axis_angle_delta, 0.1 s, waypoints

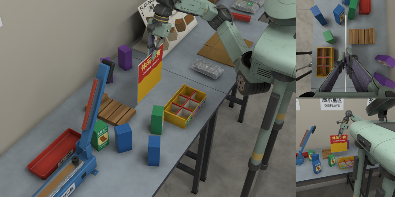R 628 144 1095, 2 38 -93, 100 -1 2, 2. Base. Camera -69 1310 2098, 38 -63 -68, -85 -53 1

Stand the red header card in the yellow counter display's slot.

position: -8.5 -5.3 0.0; rotation: -0.12 -0.69 0.71 0.5; gripper: 0.0
base: 0.0 0.0 0.0
